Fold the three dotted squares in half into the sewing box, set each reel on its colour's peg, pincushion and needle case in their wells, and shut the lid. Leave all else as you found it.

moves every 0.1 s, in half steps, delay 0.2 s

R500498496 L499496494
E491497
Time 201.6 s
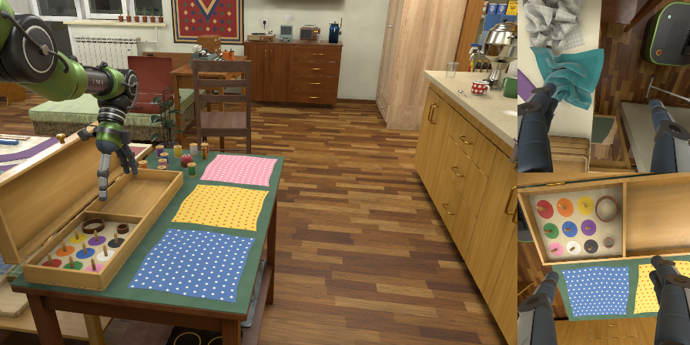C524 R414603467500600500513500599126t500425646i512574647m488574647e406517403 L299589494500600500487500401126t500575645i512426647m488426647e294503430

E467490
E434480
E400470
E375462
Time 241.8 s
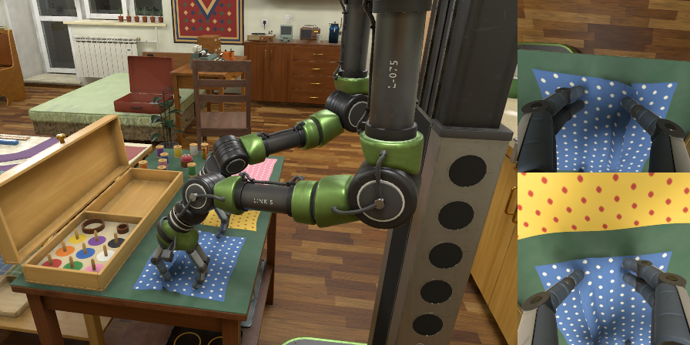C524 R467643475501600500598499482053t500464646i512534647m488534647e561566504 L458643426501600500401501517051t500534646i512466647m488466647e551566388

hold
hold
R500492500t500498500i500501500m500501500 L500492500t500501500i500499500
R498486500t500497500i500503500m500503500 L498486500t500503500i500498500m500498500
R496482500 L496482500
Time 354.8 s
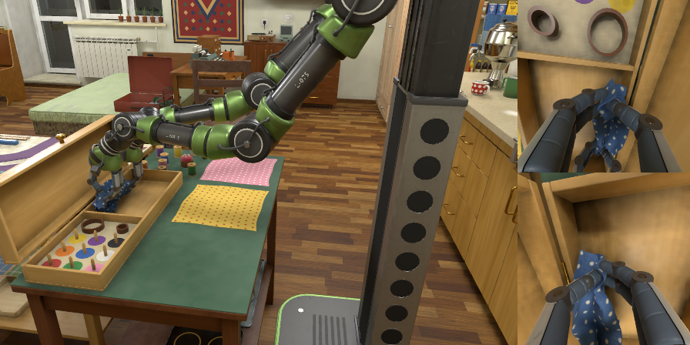C524 R396640535489599501598511485000t500492645i512502646m488504646e502564546 L393629496486599502401486509000t500508644i512497646m488496646e500572465

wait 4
L500496500
hold
hold
hold
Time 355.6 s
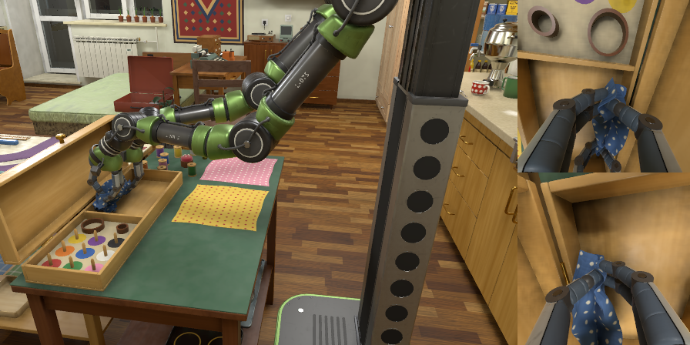C524 R396640535489599501598511485000t500492645i512502646m488504646e502564546 L392629496486599502401486509000t500508644i512497646m488496646e500572465

hold
R506498499t500529482i500478487m500478488
Rt500515491i500491494m500491494
R508500499t500493499i500513500m500512500
R508500499t500480501i500520500m500523501
R510498499t500477501i500526500m500525501
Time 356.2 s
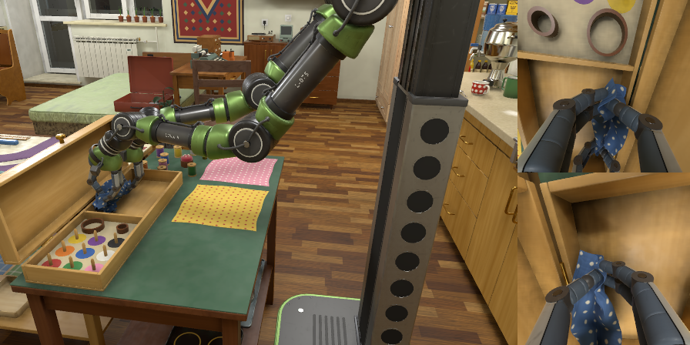C524 R396640535489599501598511485000t500492644i512503646m488505646e502565546 L392629496486599502401486509000t500508644i512497646m488496646e500572465

R510498499i500519501m500517501
R510496501t500490501i500510501m500507500
R508496501t500493501m500501500
R508498499t500494501
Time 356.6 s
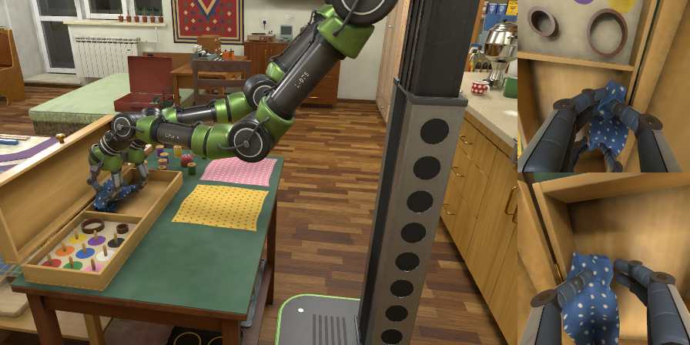C524 R398640535489599501598511485037t500474644i512527646m488528647e504567546 L393629496486599502401486509000t500508644i512497646m488496646e500572465

R508498499i500499500
R510498499
R512494499t500498501
R514488498500500498500t500500501
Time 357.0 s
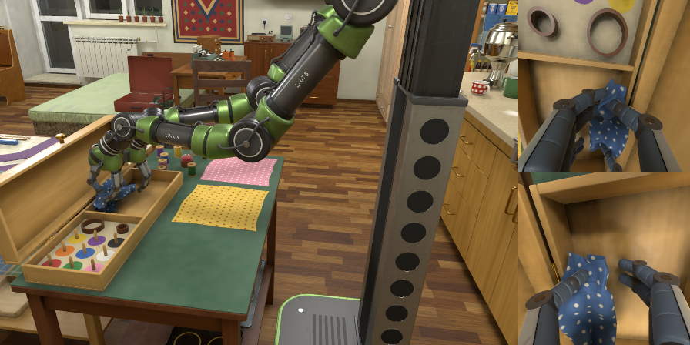C524 R399640535489599501598511485043t500469645i512528647m488528647e506568546 L392629496486599502401486509000t500508644i512497646m488496646e500572465

R516482500t500503500
R516470502500500496500
R518462502499500494500
R516452502499500492500
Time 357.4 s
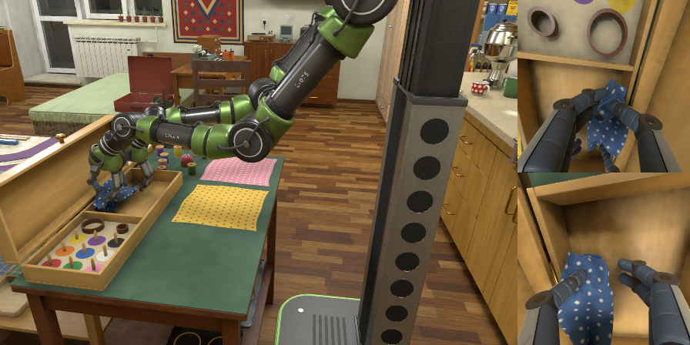C524 R401639535490600501598510485042t500469646i512528647m488528647e508570547 L392629496486599502401486509000t500508644i512497646m488496646e500572465

R518452502499500492500t500501500
R517456504499500492500
R514464502499500494500
hold
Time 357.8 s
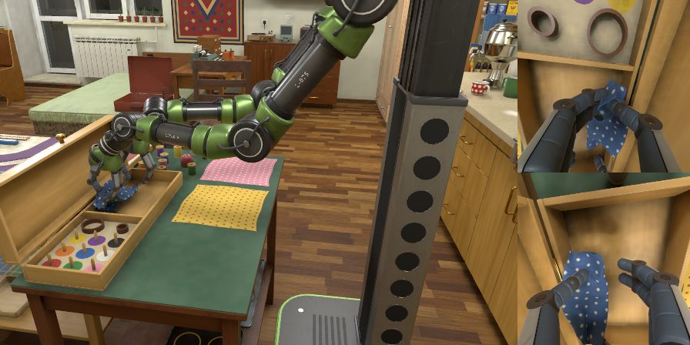C524 R403631535494600500599506485041t500470646i512528647m488528647e510571547 L392629496486599502401486509000t500508644i512497646m488496646e500572465

R504488501
hold
hold
R502498500
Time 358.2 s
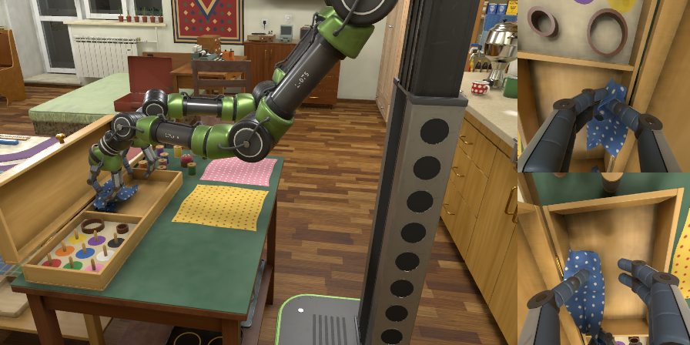C524 R405628535496600500599504485040t500471646i512528647m488528647e510571547 L392629496486599502401486509000t500508644i512497646m488496646e500572465

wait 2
R506492503 L506488499
R513482506t500499500i500501500 L508474499
R518470512 L512456500500498502500
R522462513m500501500 L516444500
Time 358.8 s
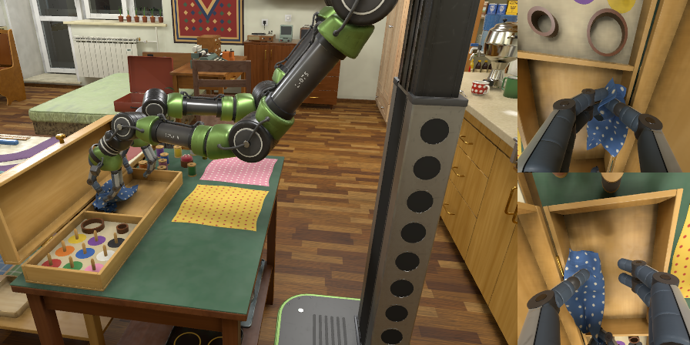C524 R405627535496600500599504485040t500471646i512528647m488528647e510571547 L392629496486599502401486509000t500508644i512497646m488496646e500572465

R526456517t500499500 L518434500500498502500
R530454516t500499500i500501500 L518428498500498502500
R532452516m500501500 L520424498500498502500
R534454516t500499500i500502500m500501500 L522422497500496502500
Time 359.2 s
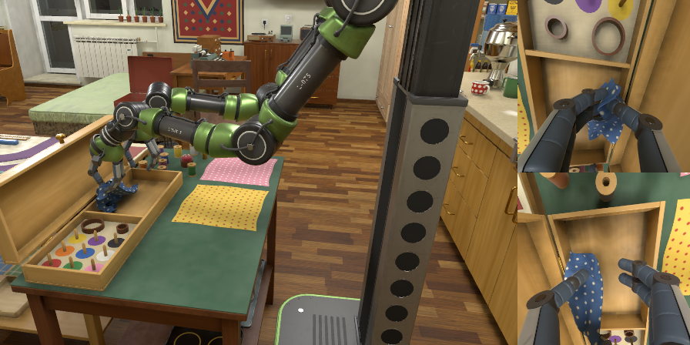C524 R408622537496600500599504485042t500470646i512529647m488529647e513573549 L395621496485599502402485509000t500508644i512497646m488496646e502574465

R534458512t500499500 L524422497500496502500
R535462510t500499500m500502500 L526424497500496502500
R537470505t500499500 L530426494500496502500
R540474501t500499500i500501500 L533428494500496504500
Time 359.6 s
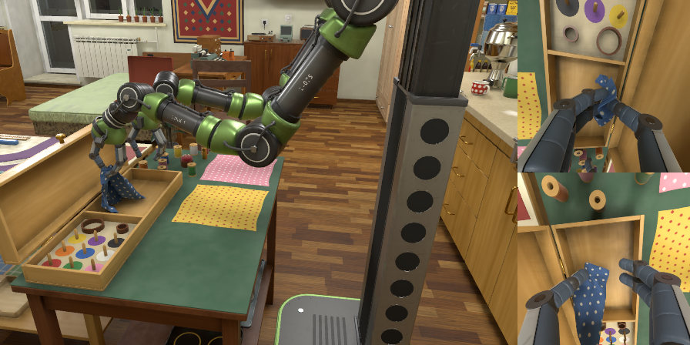C524 R414614540496600500599504485044t500469646i512530647m488530647e518577550 L398606496483599502402483506000t500508644i512497646m488496646e504575464

R544480499t500499500 L539426493502496504500
R548480496t500498500i500501500m500501500 L547422492502494504500
R552482498t500499500 L553418489502494504500
R554482497t500499500i500501500m500501500 L559420489502492504500
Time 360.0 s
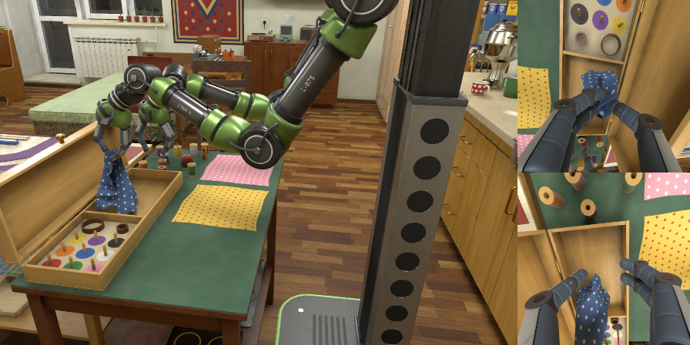C524 R420609541496600500599504485046t500468646i512531647m488531647e523579551 L404594494481598503402481504000t500508644i512497646m488496646e507577464

R558486497t500499500 L563422486502492504500
R560486495i500501500m500501500 L567426486502490504500
R562488494 L568434483502490504500
R562490492 L568444483500490502500
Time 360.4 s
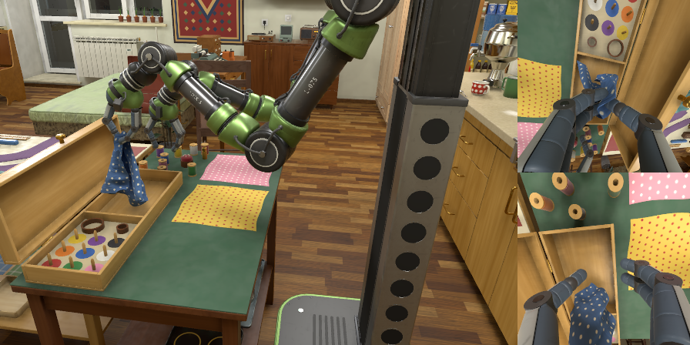C524 R428607540496600500599504485048t500467646i512532647m488532647e528582551 L412582493479598503402478500000t500508644i512497646m488496646e509578464

R560492493 L568456483500492502500
R560494493 L568468483502492500500
R562496492 L568482481502492500500
R562498492 L570490481502492500500
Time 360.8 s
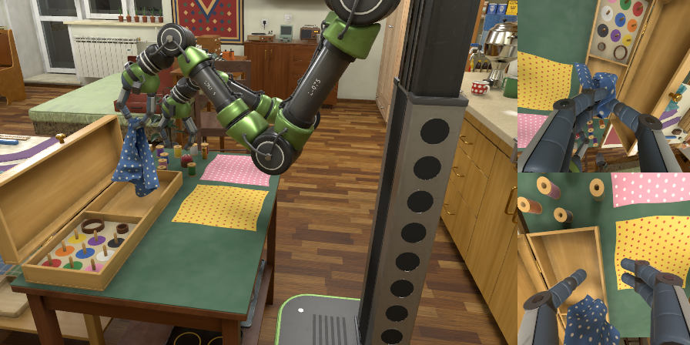C524 R439605539496600500599504485049t500466646i512532647m488532647e538585552 L425572490476597503403476494000t500508644i512497646m488496646e514580464

R565500490500502498500 L574496479502492500500
R567500488 L578498476502492500500
R571502485500504496500 L579500472502490498500
R570502483500504496500 L581500472502490498500
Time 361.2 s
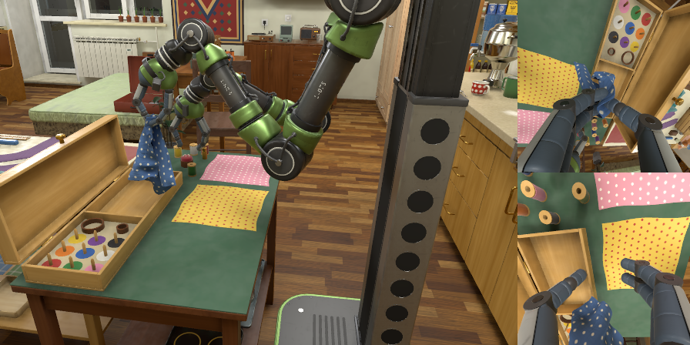C524 R450605537496600500599504485049t500466646i512532647m488532647e546587553 L436570486476597504404476489000t500508644i512497646m488496646e522584461

R570502483500506496500 L581500470502490498500
R568502483500506496500 L577498472502492500500
R563502486500506496500 L573498473502492500500
R557502487 L565498476502492500500
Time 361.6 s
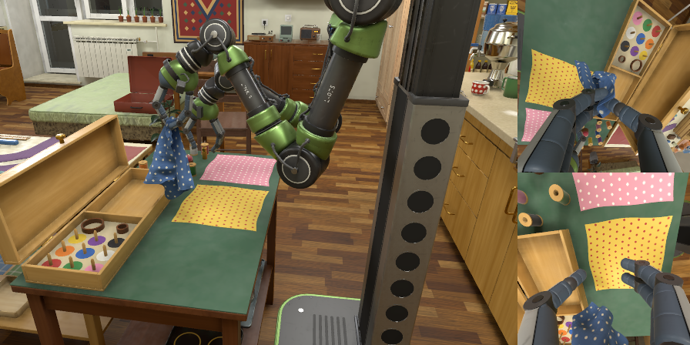C524 R460605535498600500598502482049t500466646i512532647m488532647e553588554 L448570482476597503404477484000t500508644i512497646m488496646e529586458

R547502490500504498500 L556500479
R539502491 L542500485500494498500
R525500493500502498500 L527500491
L514500496
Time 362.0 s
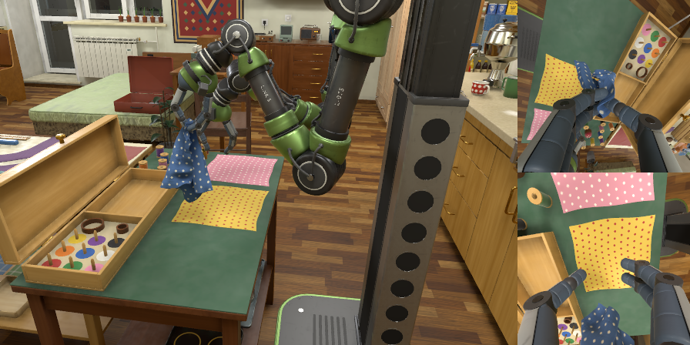C524 R471606533499600500598501479049t500466646i512532647m488532647e561589556 L460570477475597504405477479000t500508644i512497646m488496646e538588454

R506500499
hold
hold
hold
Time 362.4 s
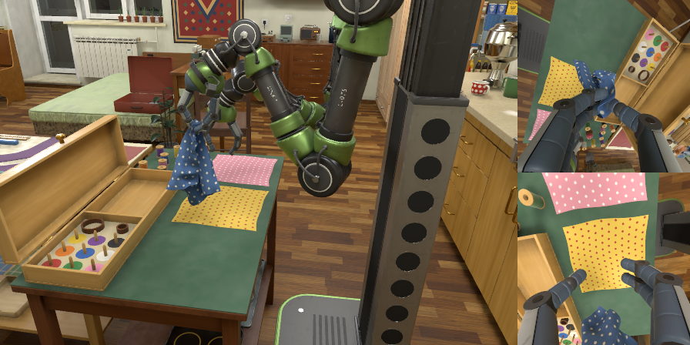C524 R473606532500600500598500479049t500466646i512532647m488532647e562589556 L463570477476597503405477478000t500508644i512497646m488496646e539588454

hold
hold
hold
hold
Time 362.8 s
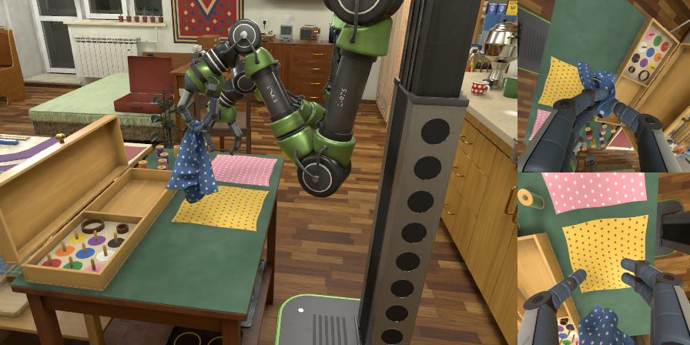C524 R473606532500600500598500479049t500466646i512532647m488532647e562589556 L463570477476597503405477478000t500508644i512497646m488496646e539588454

hold
hold
hold
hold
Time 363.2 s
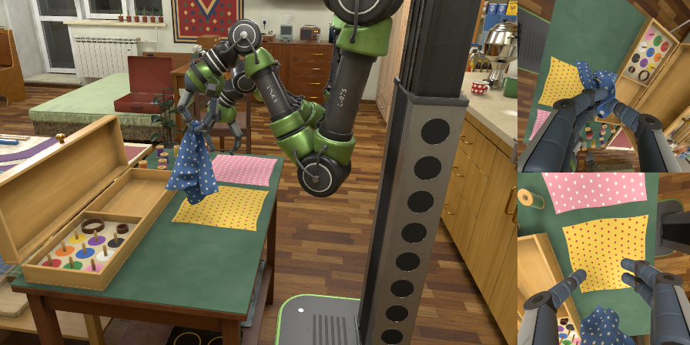C524 R473606532500600500598500479049t500466646i512532647m488532647e562589556 L463570477476597503405477478000t500508644i512497646m488496646e539588454

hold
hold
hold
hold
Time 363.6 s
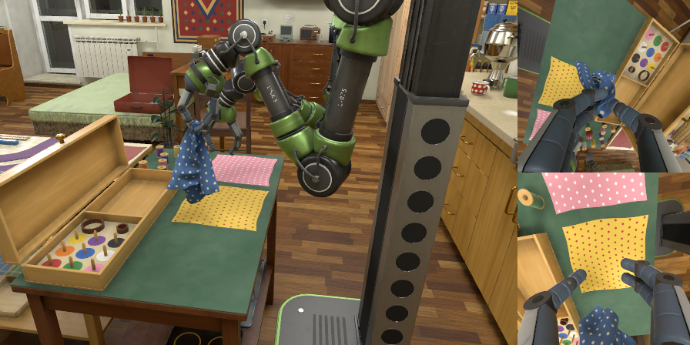C524 R473606532500600500598500479049t500466646i512532647m488532647e562589556 L463570477476597503405477478000t500508644i512497646m488496646e539588454

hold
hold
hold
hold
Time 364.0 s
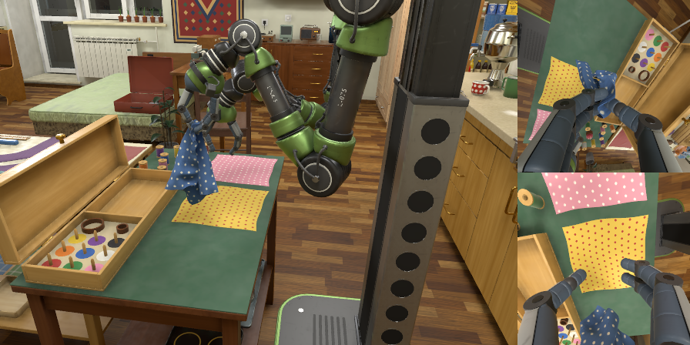C524 R473606532500600500598500479049t500466646i512532647m488532647e562589556 L463570477476597503405477478000t500508644i512497646m488496646e539588454

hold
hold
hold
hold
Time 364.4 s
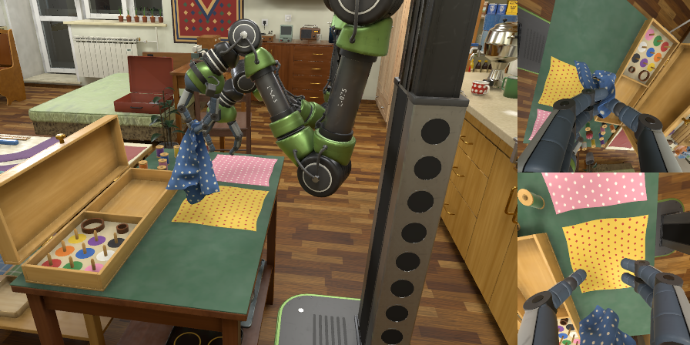C524 R473606532500600500598500479049t500466646i512532647m488532647e562589556 L463570477476597503405477478000t500508644i512497646m488496646e539588454

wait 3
R501500496 L502504498
R501500492 L502510498500498498500
R502502488 L500516496
R502502486 L498520498501496496500
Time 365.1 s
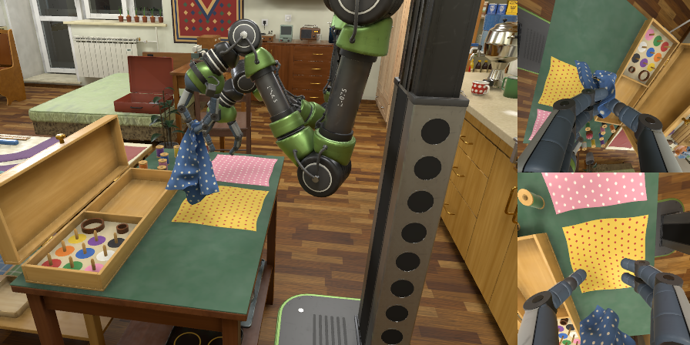C524 R473606532500600500598500479049t500466646i512532647m488532647e562589556 L463570477476597503405477478000t500508644i512497646m488496646e539588454

R504504483 L498524496501496496500
R502502484 L498528496501494496500
R504504481 L497530492500494496500
R503504479 L498532486500494496500
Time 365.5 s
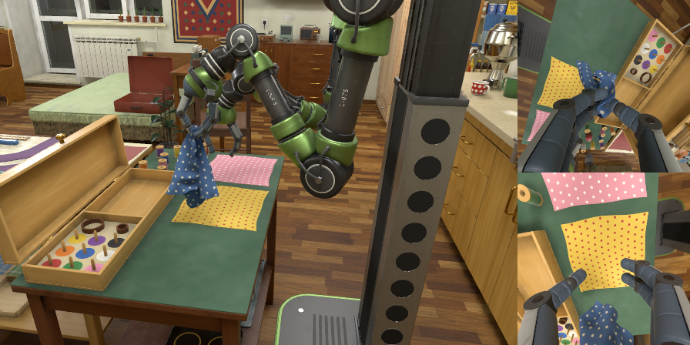C524 R473607529500600500598500479049t500466646i512532647m488532647e562589556 L462574476479598503405480476000t500508644i512497646m488496646e541588452

R503504477 L499536474499496494500
R503504475 L498540466501496494500
R503504473 L495542458501494494500
R503506473 L496544450501494494500
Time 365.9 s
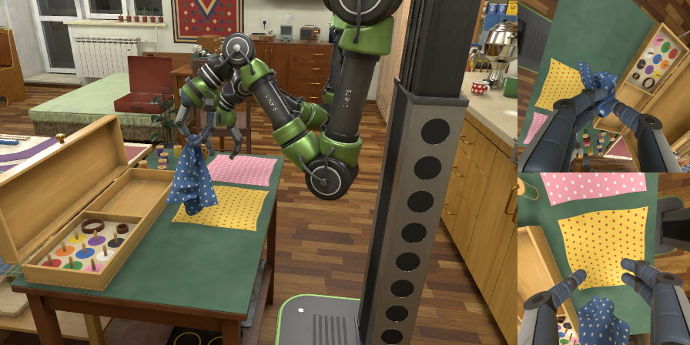C524 R473608526500600500598500479049t500466646i512532647m488532647e561589555 L461580473482598502405483473000t500508644i512497646m488496646e545589450

R503506473 L493546446499494492500i500522487
R502506471 L495546444499494492500
R502506469 L493546444499494492500
R502508468 L495546444499492494500
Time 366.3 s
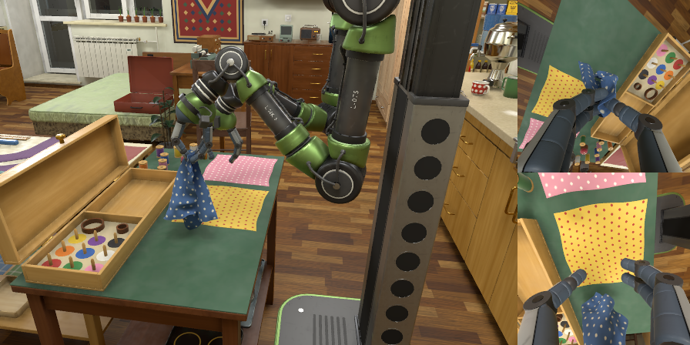C524 R473609521500600500598500479049t500466646i512532647m488532647e560589555 L460588465486599502406487470000t500508644i512497646m488496646e549589448

R502510466 L495548446499492494500
R501512460 L495548446499492494500
R500516454 L495550444499492494500
R501520445 L497552440499492494500
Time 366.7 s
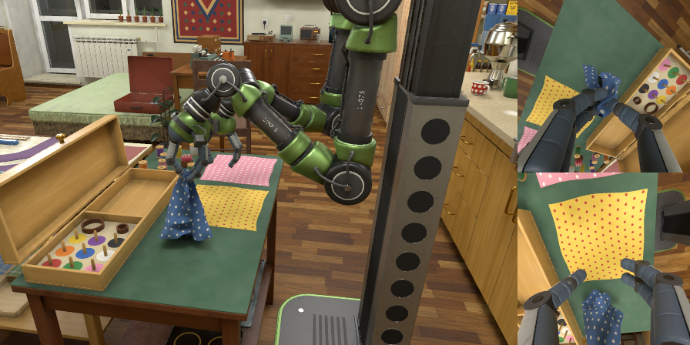C524 R473610516500600500598500479049t500466646i512532647m488532647e558589553 L459596456490600501406491466000t500508644i512497646m488496646e553589447

R500524439 L496554438499492494500
R500526434 L496554438499492494500
R500526432 L496554438499492494500
R498526434 L497552440497492494500
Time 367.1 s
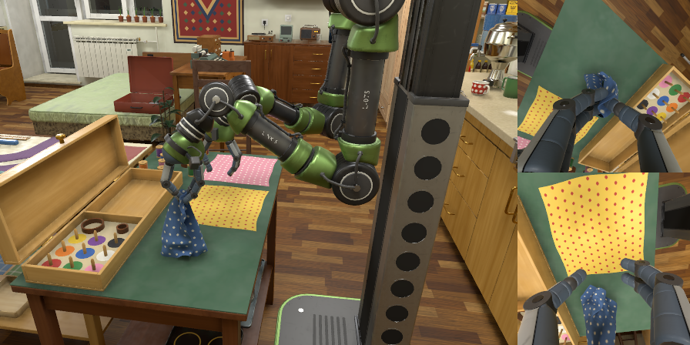C524 R473613508500600500598500479049t500466646i512532647m488532647e556588551 L458604447494600501408495462000t500508644i512497646m488496646e554589447

R499524440 L497546446497492494500
R499522444 L498542452
R500518454 L499534460500494496500
R501514464 L500526468
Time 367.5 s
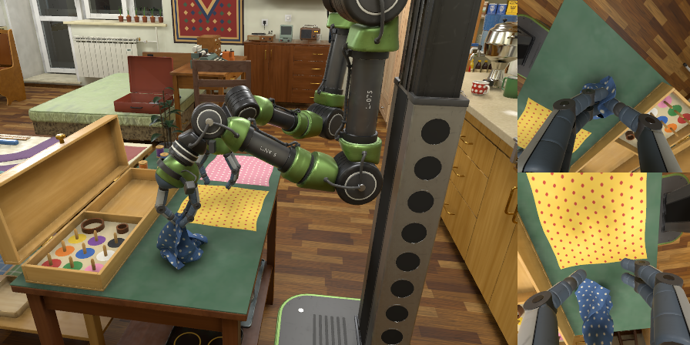C524 R473618496500600500598500479049t500466646i512532647m488532647e552588547 L457613436498600501409498458000t500508644i512497646m488496646e555589448

R501508480 L501516480
R501504490 L501506492
R502500498 L502500500498500500500
hold
